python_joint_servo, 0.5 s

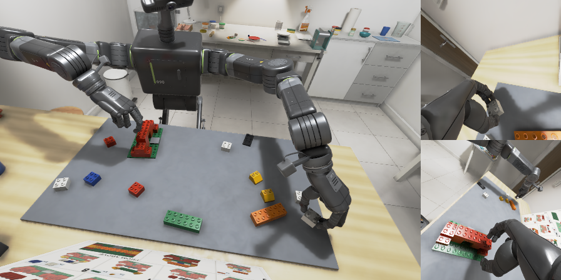R joints 129 45 -101 108 120 -56 -18, 467 -76 115, 0 0 -100, 22 97 0, 44, tips 15 17 124, 24 76 125, 6 76 125, -10 40 65, -22 39 60. L joints 118 37 -109 45 77 -68 53, 732 450 73, 0 -1 -100, -74 -67 1, 27, tips 14 -25 124, 24 -68 125, 6 -67 125, -10 -43 56, -22 -42 51. Torso joints 145. Base. Camera 965 172 525, -74 3 -68, -1 100 5
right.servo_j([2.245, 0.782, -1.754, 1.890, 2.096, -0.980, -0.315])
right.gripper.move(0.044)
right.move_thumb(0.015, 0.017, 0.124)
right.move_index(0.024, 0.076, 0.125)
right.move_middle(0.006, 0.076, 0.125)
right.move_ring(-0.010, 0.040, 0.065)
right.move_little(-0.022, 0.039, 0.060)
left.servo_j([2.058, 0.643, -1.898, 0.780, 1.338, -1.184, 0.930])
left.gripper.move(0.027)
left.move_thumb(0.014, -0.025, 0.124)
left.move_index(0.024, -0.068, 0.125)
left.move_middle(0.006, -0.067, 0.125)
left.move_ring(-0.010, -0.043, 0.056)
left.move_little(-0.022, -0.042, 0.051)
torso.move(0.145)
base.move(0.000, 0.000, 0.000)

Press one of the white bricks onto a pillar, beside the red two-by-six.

right.servo_j([2.318, 0.865, -1.942, 1.789, 1.815, -0.894, 0.144])
right.move_middle(0.006, 0.077, 0.125)
left.servo_j([2.065, 0.648, -1.902, 0.792, 1.330, -1.188, 0.936])
left.gripper.move(0.012)
left.move_thumb(0.015, -0.034, 0.123)
left.move_index(0.023, -0.063, 0.124)
left.move_middle(0.005, -0.062, 0.123)
left.move_ring(-0.011, -0.042, 0.056)
left.move_little(-0.021, -0.041, 0.052)
torso.move(0.144)
